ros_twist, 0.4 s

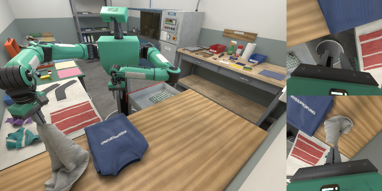R 782 -314 1144, -1 0 -100, 96 -30 -1, 3. L 416 -25 990, 0 0 -100, 0 -100 0, 39. Base. Camera 1205 45 1555, -81 12 -58, 13 99 3

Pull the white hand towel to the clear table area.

right_twist: {linear: {x: 0.000, y: 0.000, z: 0.000}, angular: {x: 0.00, y: 0.00, z: 0.00}}
right_gripper: {position: 0.001}
left_twist: {linear: {x: 0.000, y: 0.000, z: 0.000}, angular: {x: 0.00, y: 0.00, z: 0.00}}
left_gripper: {position: 0.039}
cmd_vel: {linear: {x: 0.000, y: 0.000}, angular: {z: 0.000}}
